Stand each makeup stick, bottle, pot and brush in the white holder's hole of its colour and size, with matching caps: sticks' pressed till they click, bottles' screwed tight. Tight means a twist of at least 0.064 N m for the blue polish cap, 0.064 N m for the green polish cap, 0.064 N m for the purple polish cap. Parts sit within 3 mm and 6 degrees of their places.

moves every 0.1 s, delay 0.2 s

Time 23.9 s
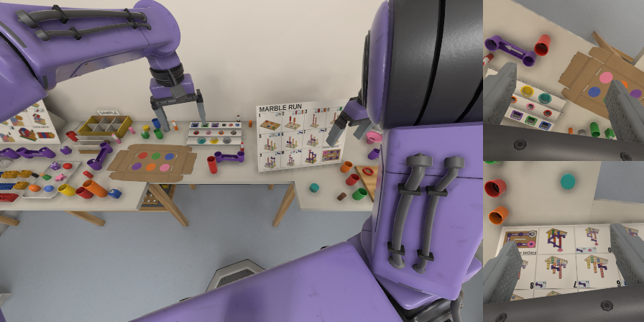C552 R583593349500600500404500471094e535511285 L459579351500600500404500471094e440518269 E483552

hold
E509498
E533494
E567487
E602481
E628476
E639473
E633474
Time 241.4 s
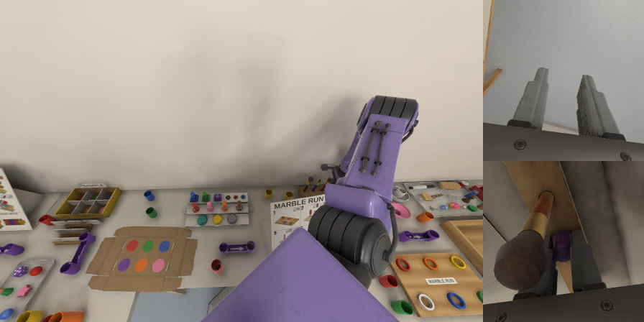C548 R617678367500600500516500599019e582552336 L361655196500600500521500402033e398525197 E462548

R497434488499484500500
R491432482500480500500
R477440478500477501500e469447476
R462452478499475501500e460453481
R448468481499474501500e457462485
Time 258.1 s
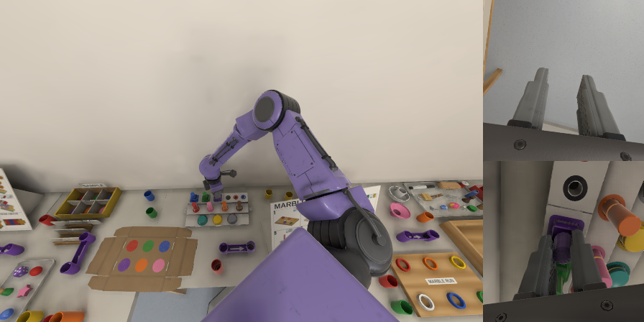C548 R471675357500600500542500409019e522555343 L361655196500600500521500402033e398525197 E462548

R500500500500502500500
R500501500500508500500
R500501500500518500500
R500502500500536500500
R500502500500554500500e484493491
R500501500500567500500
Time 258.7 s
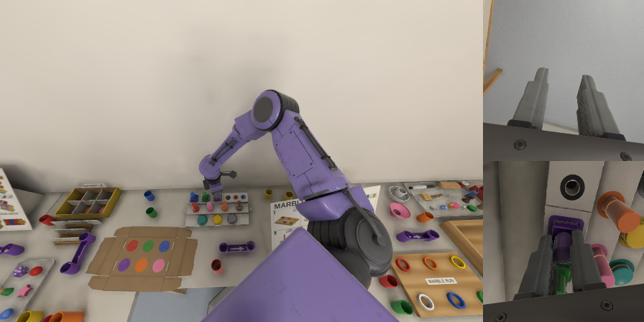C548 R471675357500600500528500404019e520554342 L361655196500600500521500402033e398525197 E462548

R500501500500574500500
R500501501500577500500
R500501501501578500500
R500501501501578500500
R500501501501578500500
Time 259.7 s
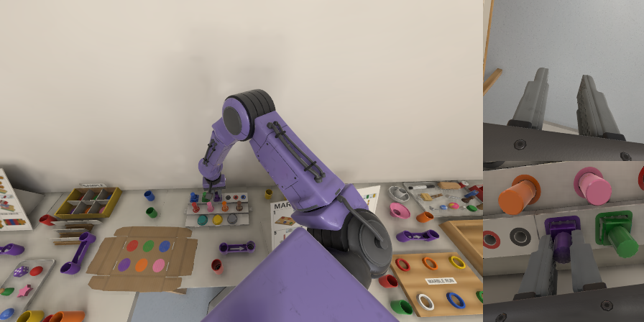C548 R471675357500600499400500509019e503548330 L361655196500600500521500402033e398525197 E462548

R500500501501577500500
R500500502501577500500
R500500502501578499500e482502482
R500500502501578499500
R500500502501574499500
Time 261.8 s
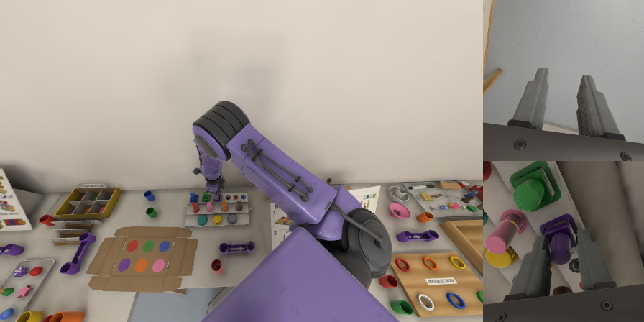C548 R471676357500600500522500598030e492549318 L361656196500600500521500402033e397525197 E462548

R530481502500496498500e518478506
R548487503499493496500e521479509
R562491504499490494500e522482511
R570493504499488492500e522484511
R574495504499486490500
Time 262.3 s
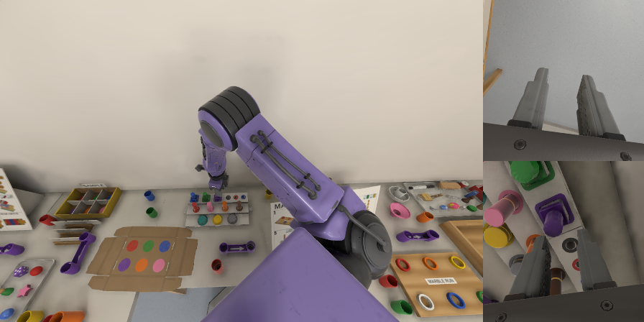C548 R480669358502600500517500598030e498541320 L361655196500600500521500402033e398525197 E462548

R576495503499485489500
R577495503499484489500
R577496503500484488500
R577496504500483488500
R577496504501483487500
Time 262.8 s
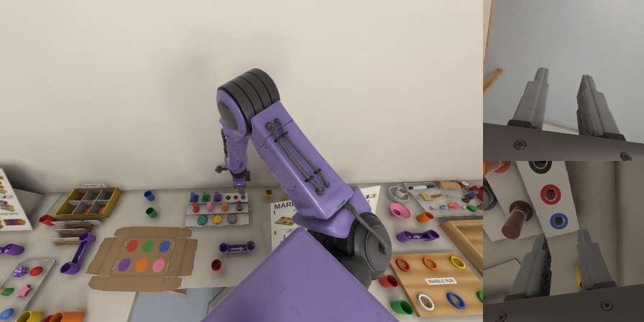C548 R508667359515599500499500600030e505536323 L361655196500600500521500402033e398525197 E462548

R577496505502482487500
R577496505502482488500
R577496505503483488500
R577496505503484489500
R577496505504485489500
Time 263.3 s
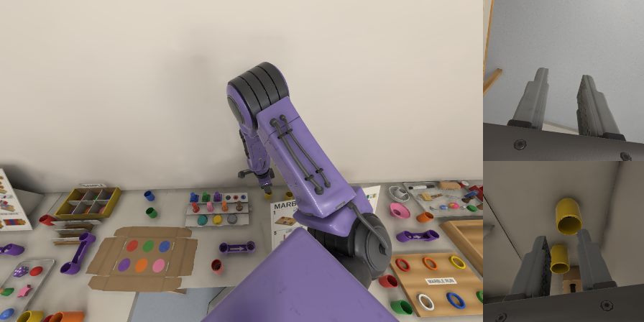C548 R537665361529596507476500597030e509536326 L361655196500600500521500402033e398525197 E462548

R577496506504486490500
R575496506504487491500
R567496505503490493500
R556496504502492495500
R537497502
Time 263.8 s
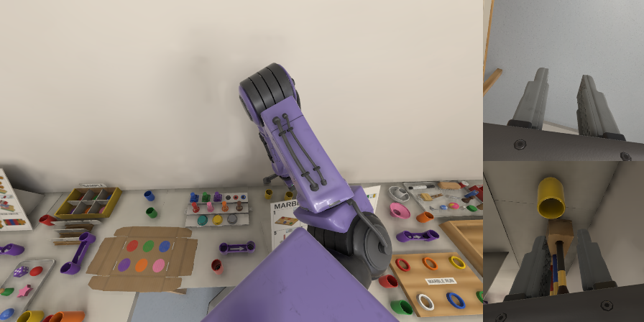C548 R565664363538591518458500591030e516539333 L361655196500600500521500402033e398525197 E462548

R521498501
hold
hold
hold
hold
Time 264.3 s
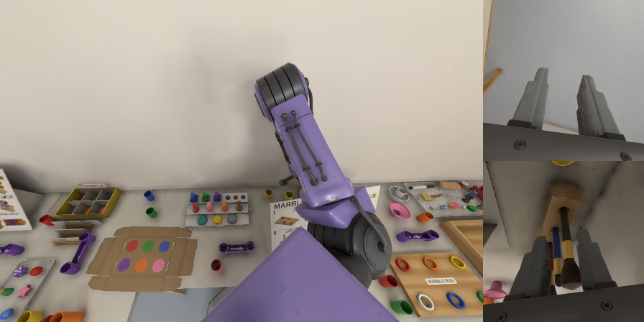C548 R577663364540589521454500589030e520539335 L361655196500600500521500402033e397525197 E462548

R504508504501500499495
R507517507
R511526509
R514531509
R514529508
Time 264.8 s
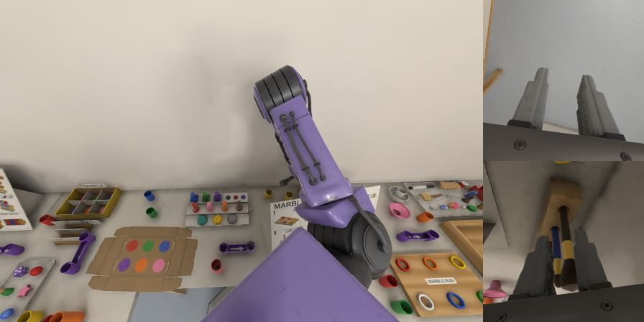C548 R578665365540589521454500589025e520542337 L361655196500600500521500402033e397525197 E462548

R511524506
R507515503
hold
hold
hold
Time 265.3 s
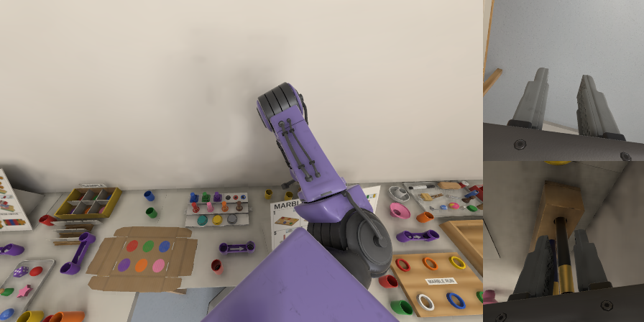C548 R582675367541589521454500589025e523552343 L361655196500600500521500402033e397525197 E462548

hold
R500500500500500500475
hold
hold
hold
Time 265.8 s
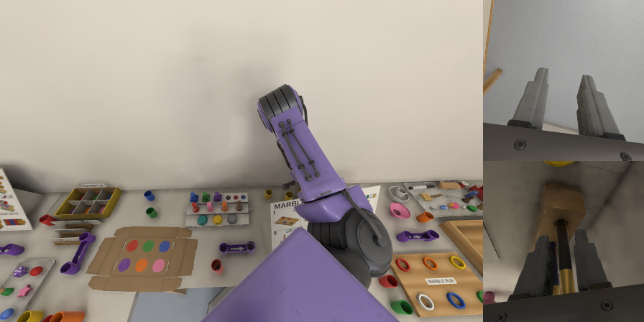C548 R582676367541589521454500589015e523552343 L361655196500600500521500402033e397525197 E462548

hold
Re506498501
R500500501
Re514493502
Re517492502
Re520491502
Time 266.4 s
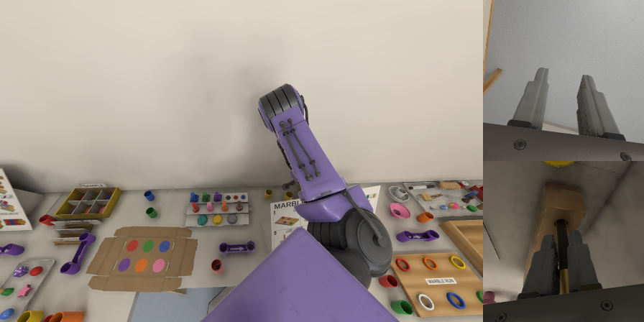C548 R582676367541589521454500589015e525552343 L361655196500600500521500402033e397525197 E462548

Re521491502
Re523492502
Re525491501
Re529490501
Re534490500
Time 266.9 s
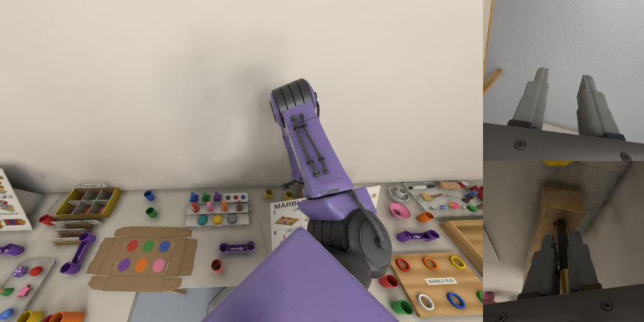C548 R582676368541589522454500589015e533548344 L361655196500600500521500402033e397525197 E462548

Re541490499
R500500499e548490497
R500491499e539484493
R500478499e520476488
R498464498499498500500
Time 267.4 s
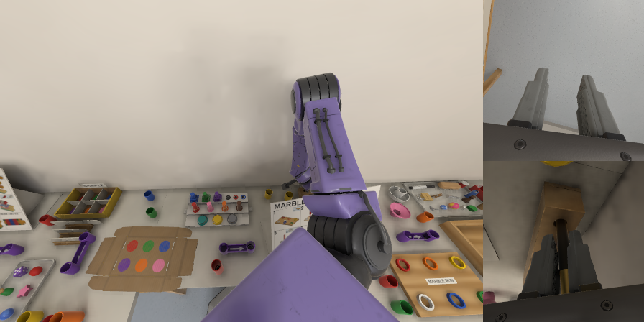C548 R582675368541589522454500589015e544545344 L361655196500600500521500402033e398525197 E462548

R494455497500496500500
R481456493500492500500
R465463489500488499500
R449475486500483499500
R436487485500479499500
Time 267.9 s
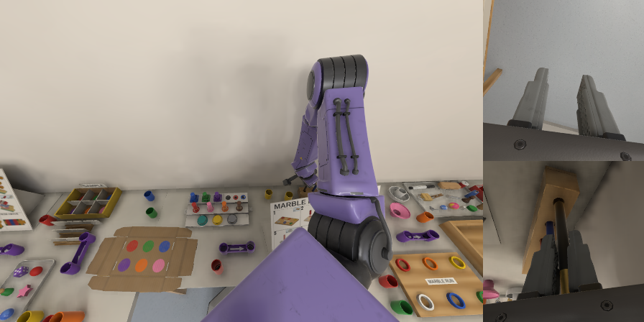C548 R581664367540589523451499587015e546533337 L361655196500600500521500402033e397525197 E462548

R429496488500475499500
R427501492500473500500
R428503496500472500500
R428503499501472500500
R428502501501473500500
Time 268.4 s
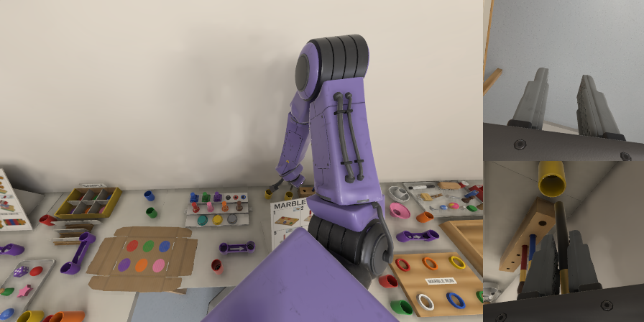C548 R558658362534588533430501571015e536526330 L361655196500600500521500402033e397525197 E462548

R426501502501473500500
R424501503501473500500
R421501502500472500500
R419502499500473501500
R418503496500474501500
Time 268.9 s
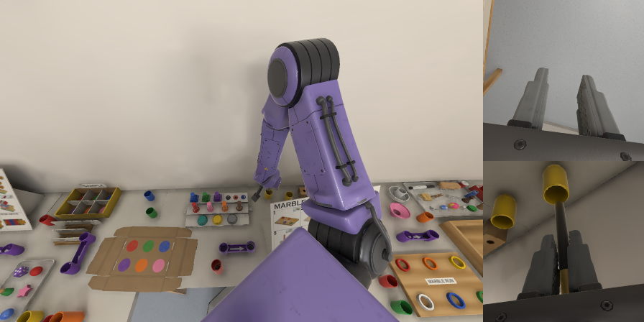C548 R528658363519587544408501539015e521527326 L361655196500600500521500402033e397525197 E462548

R418506491501477501500
R420509487501479500500
R427513485501482500500e466516485
R438516484500486500500e474518493
R457514488500490501500e485515499
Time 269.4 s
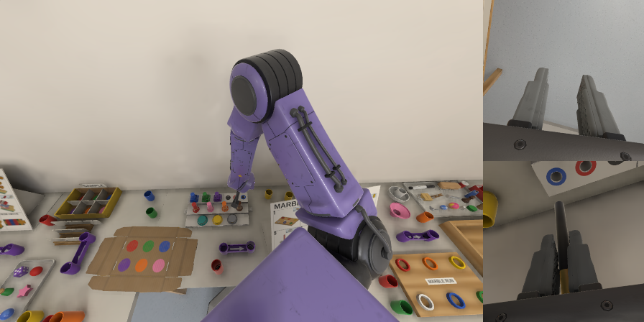C548 R500660361506587549401501511015e508530320 L361655196500600500521500402033e397525197 E462548

R476509492e492509501
R490504497
hold
hold
hold
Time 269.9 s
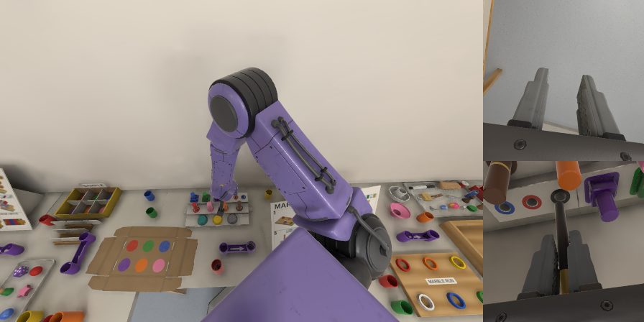C548 R484664356499587549400500497015e501535317 L361655196500600500521500402033e398525197 E462548

R500502500498500500500
R500505500497500500500
R500508500
R500512500
R500518500
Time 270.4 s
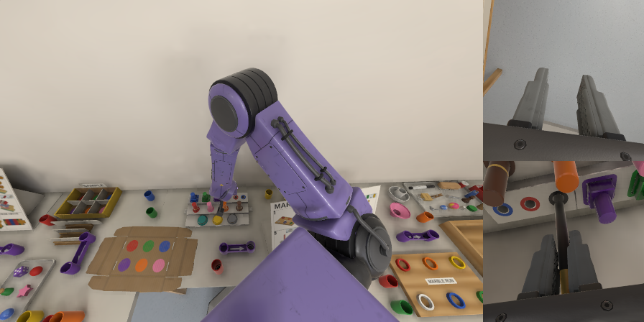C548 R484665356498588548400500497015e501535318 L361655196500600500521500402033e398525197 E462548

R500523500
R500525500
R500523500
R500516500
hold
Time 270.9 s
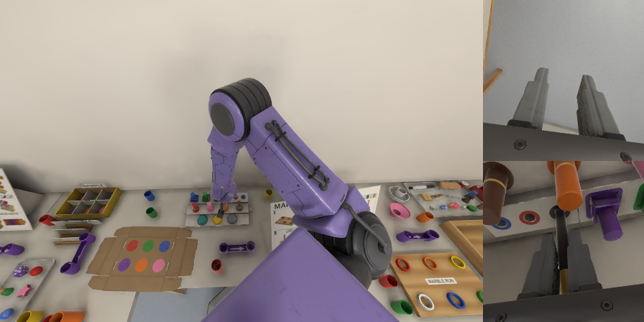C548 R483672356499588547400500497015e499542323 L361655196500600500521500402033e398525197 E462548

hold
hold
hold
R500500500500500500510
hold
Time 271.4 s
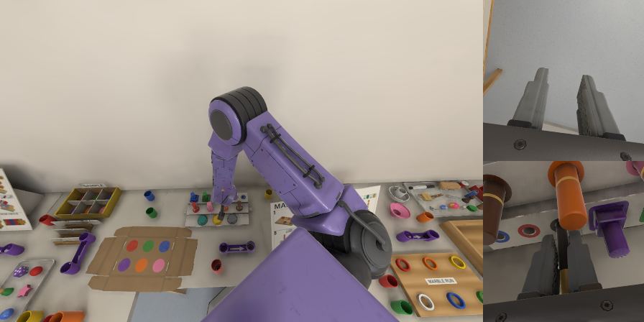C548 R483675357498588547400500497015e499544324 L361655196500600500521500402033e398525197 E462548

hold
hold
R500493496
R500482490
R505475484500501500500
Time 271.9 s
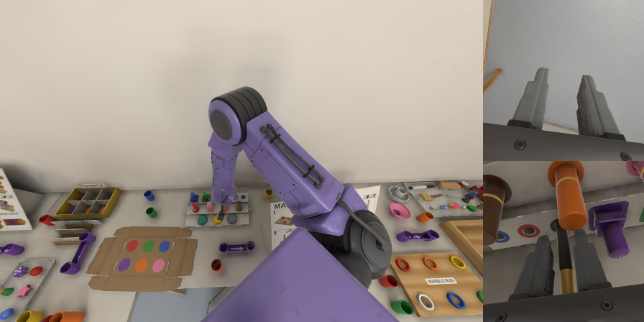C548 R483675356499588547400500497025e499544323 L361655196500600500521500402033e398525197 E462548

R515476480500503500500
R532482484500507500500
R551489492499512500500
R566493502499517500500
R574494512499520500500
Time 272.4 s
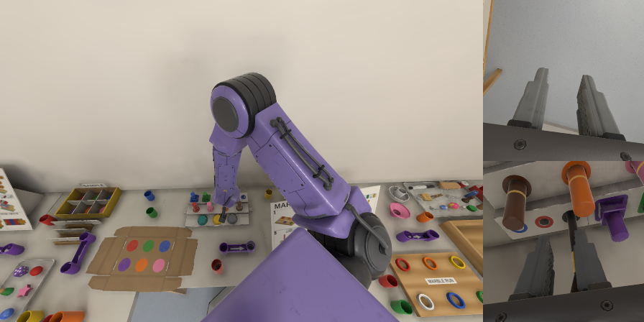C548 R491667351501588547400500502025e503536321 L361656196500600500521500402033e398525197 E462548

R577494517499523500500
R576493520500525499500
R575493520500527499500
R573493519500527499500
R572493517500527500500
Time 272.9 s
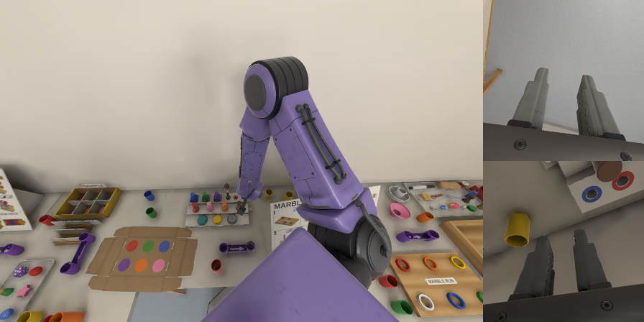C548 R518665357514589544405500531025e518532329 L361655196500600500521500402033e397525197 E462548

R572494516500527500500
R573494514500528500500
R574495512500528500500
R576495510500527500500
R578497507500526499500
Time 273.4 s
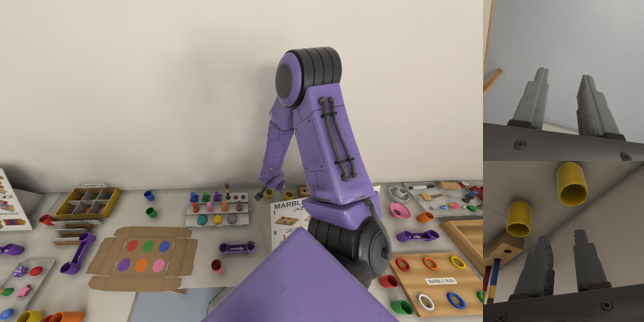C548 R546663363528589536422499562025e532530333 L361655196500600500521500402033e397525197 E462548

R579499505500525499500
R580501502499523499500
R575503500500520500500
R566504499500516500500
R550504498500511500500
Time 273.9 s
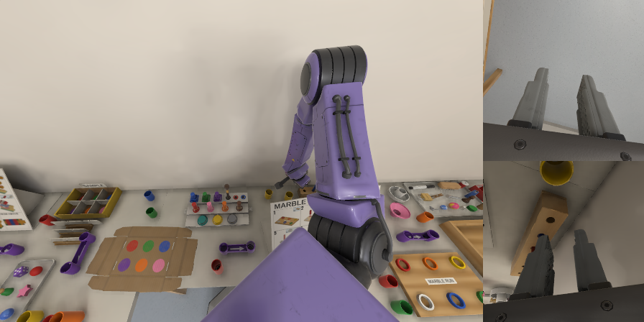C548 R572662365537589526443500582025e542531335 L361655196500600500521500402033e397525197 E462548

R531502499
R515501499
hold
hold
hold
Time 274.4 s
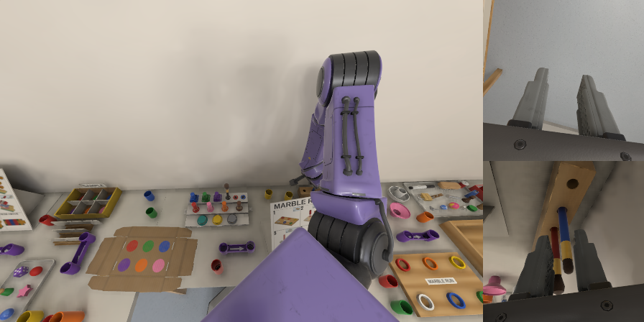C548 R588663364540589521454500589025e551533336 L361655196500600500521500402033e397525197 E462548

hold
R505508502
R509517505
R513526507
R515530509
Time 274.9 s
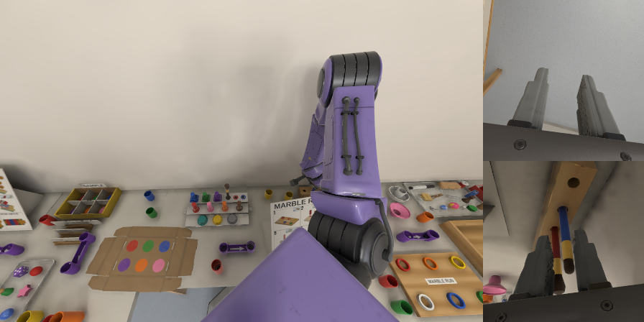C548 R589665365540589521454500589025e553535338 L361655196500600500521500402033e398525197 E462548

R513529508
R511523506
R507515503
R503507501
hold
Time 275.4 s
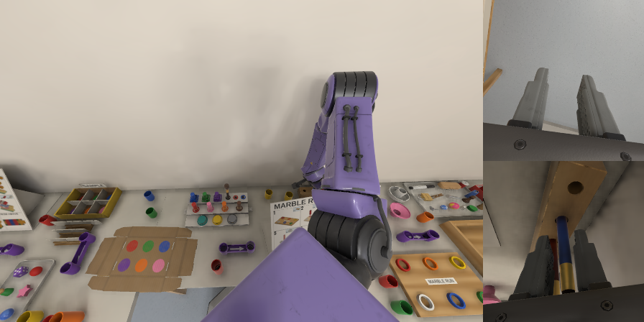C548 R593674367540589521454500589025e558543341 L361655196500600500521500402033e397525197 E462548

hold
hold
R500500500500500500475
hold
hold
hold
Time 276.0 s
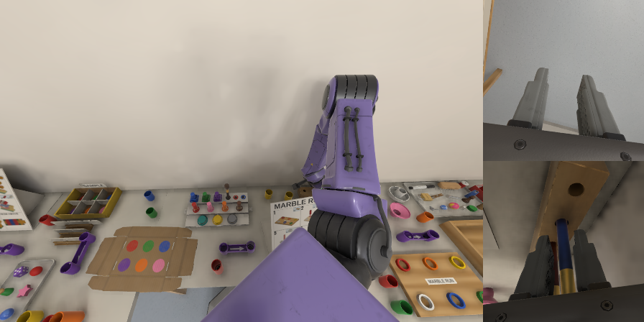C548 R594675368540589521454500589015e560544342 L361655196500600500521500402033e397525197 E462548

R500493500
R500481500
R498470500
R494464500500498500500
R482463500500495499500
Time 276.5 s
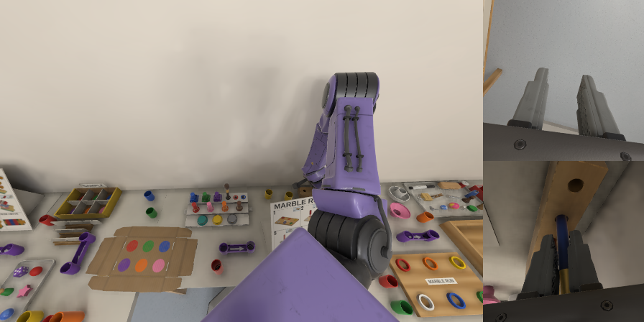C548 R594673367540589521454500589015e559543341 L361655196500600500521500402033e397525197 E462548

R463465502500490499500
R446469502500485499500
R434474501500480499500
R429479500501477500500e472476479
R428485498501475500500e478481481
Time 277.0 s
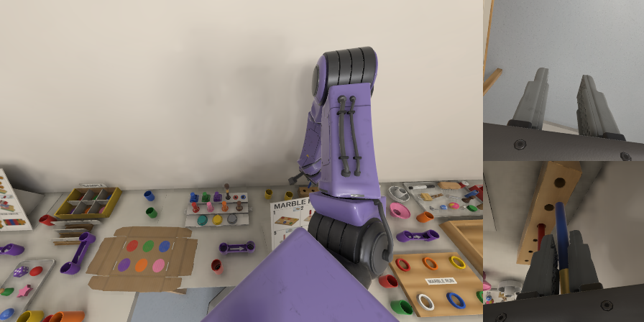C548 R583660368538589525444500583015e548532336 L361655196500600500521500402033e397525197 E462548

R429490497501474500500e482485484
R431494496500473500500e482490487
R432496495500473500500
R432498494500473500500
R433500492501473500500
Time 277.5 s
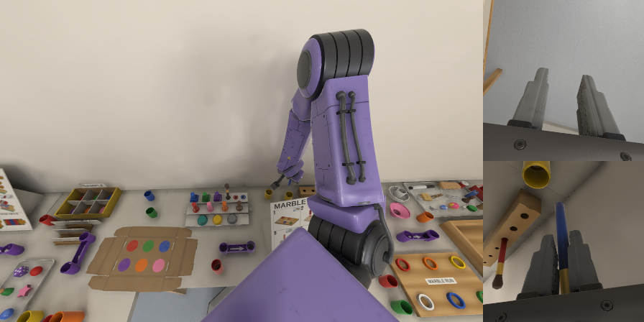C548 R556655367529588537421500561015e537525329 L361655196500600500521500402033e397525197 E462548

R432501490501473500500
R431503488501473500500
R428505487500473500500
R427509485500474501500
R425513483500475501500
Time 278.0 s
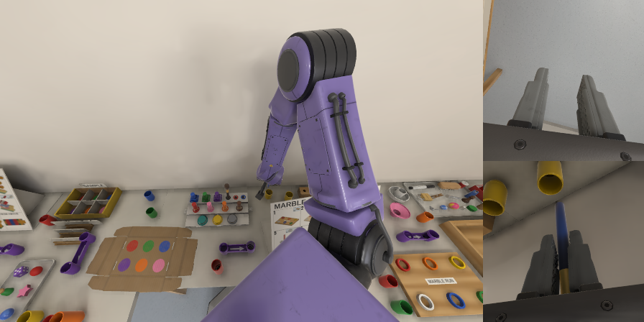C548 R528655364513588546404501526015e526524325 L361655196500600500521500402033e397525197 E462548

R433519483500479501500
R448525486500483501500
R466525490500488501500
R482518494
hold
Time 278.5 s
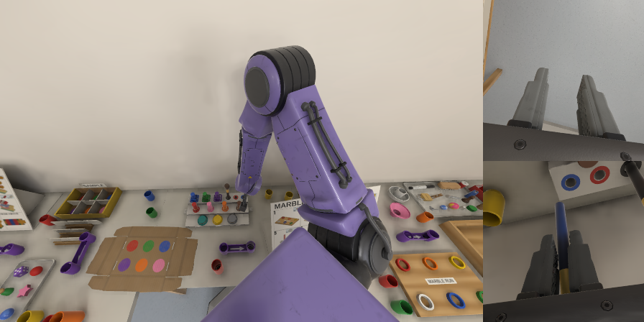C548 R505662358501588548400501500015e514530325 L361656196500600500521500402033e398525197 E462548

R498504499
hold
hold
hold
R500503500499500500500
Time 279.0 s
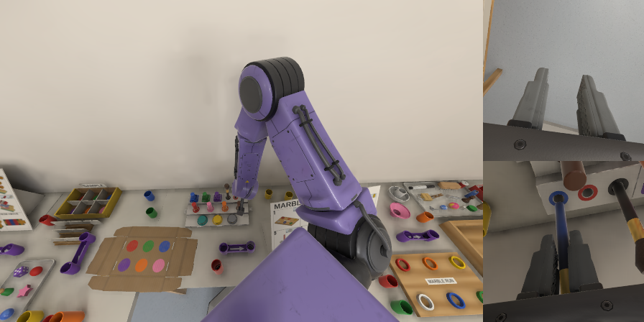C548 R502664357498588548400500497015e513533327 L361655196500600500521500402033e397525197 E462548

R500507500497500499500
R501512500
R501515500
R501519500
R500522500
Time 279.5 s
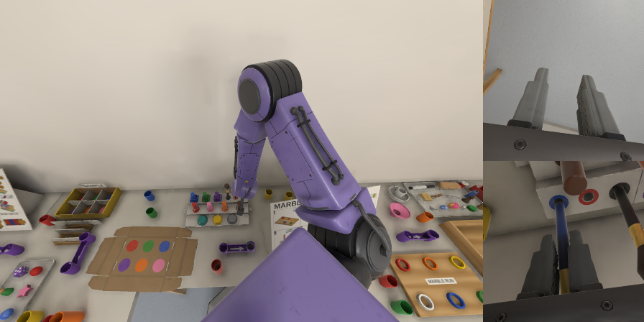C548 R502667357499589546400500497015e513534327 L361655196500600500521500402033e397525197 E462548

R500523500
R500520500
R500514500
hold
hold
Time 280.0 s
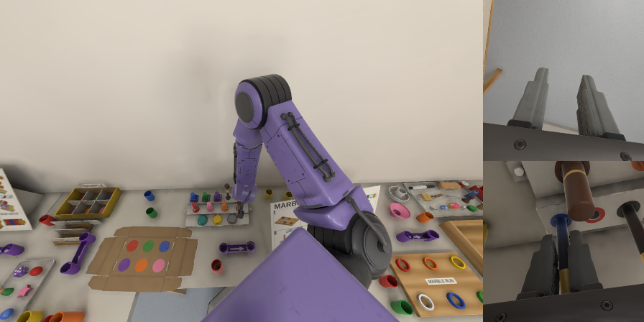C548 R503674357499589546400501497015e511541331 L361655196500600500521500402033e398525197 E462548

hold
hold
R500500500500500500510
hold
hold
hold
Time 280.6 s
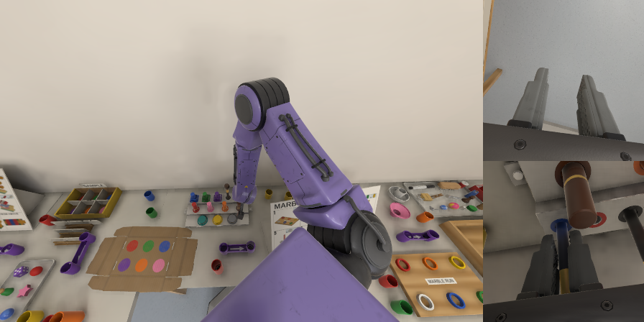C548 R502676357499589546400501497026e511543332 L361655196500600500521500402033e397525197 E462548

R501493496
R501481490
R499467484500502500500
R496457479500504500500
R497450483500507500500
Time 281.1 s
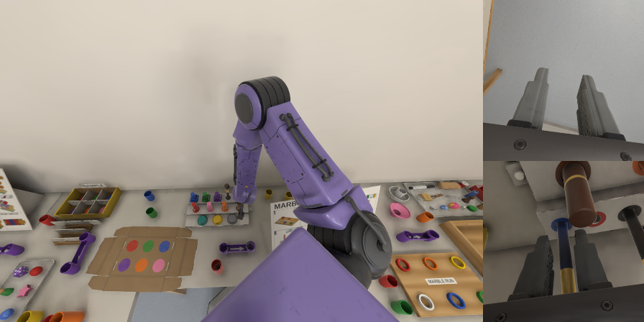C548 R503674356499589546400501497025e511542331 L361655196500600500521500402033e398525197 E462548

R502445492500510500500
R513447507500513500500
R529455523500516500500
R544469534500519500500e519478484
R557483539500522501500e522490503
